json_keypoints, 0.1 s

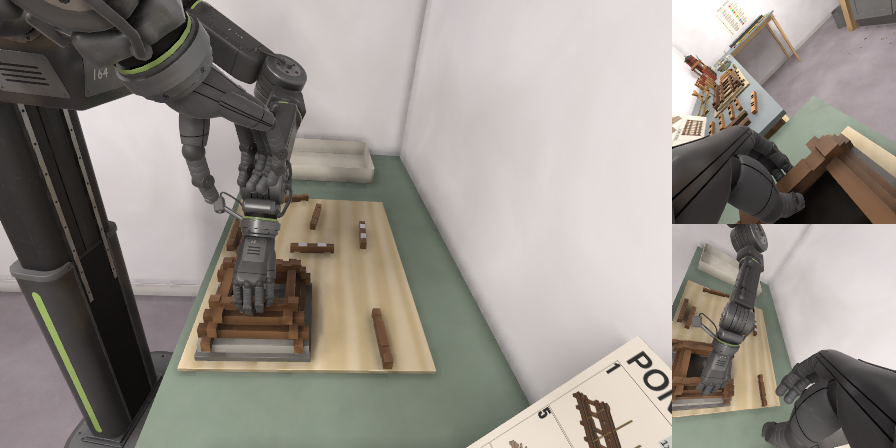R 425 -311 397, 0 0 -100, 50 86 0, 28, tips 12 19 105, 17 60 106, 3 60 105, -11 60 103, -23 62 91. L 382 -172 110, -3 6 -100, -11 99 6, 19, tips 13 -23 105, 18 -55 106, 4 -55 106, -11 -53 102, -23 -50 91. Base. Camera 557 -619 556, -7 85 -52, 99 13 8
{"right": {"points": [425.2, -311.3, 517.4, 412.8, -332.0, 397.4, 437.2, -290.1, 397.5], "thumb": [12.4, 18.7, 104.7], "index": [17.4, 59.8, 105.5], "middle": [3.4, 59.7, 105.4], "ring": [-10.5, 60.0, 102.6], "little": [-23.1, 61.6, 91.5]}, "left": {"points": [385.2, -178.9, 229.7, 379.8, -152.7, 111.1, 383.9, -191.4, 108.7], "thumb": [12.9, -23.3, 105.0], "index": [18.2, -54.8, 106.3], "middle": [3.8, -54.9, 105.5], "ring": [-11.0, -53.0, 102.2], "little": [-23.1, -50.5, 91.3]}, "base": [0.0, 0.0, 0.000]}

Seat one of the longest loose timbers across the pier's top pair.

{"right": {"points": [425.0, -311.4, 517.5, 412.7, -332.0, 397.4, 437.1, -290.3, 397.5], "thumb": [12.6, 18.2, 104.7], "middle": [3.5, 59.7, 105.4], "ring": [-10.5, 60.6, 102.6], "little": [-23.0, 61.8, 91.5]}, "left": {"points": [385.4, -174.1, 257.9, 379.7, -145.7, 139.4, 384.3, -189.0, 136.8], "thumb": [12.9, -23.3, 104.0], "index": [18.2, -55.8, 106.3], "middle": [3.8, -55.9, 105.5], "ring": [-11.0, -56.0, 102.2], "little": [-23.1, -56.5, 91.3]}, "base": [-0.1, -0.1, 0.000]}
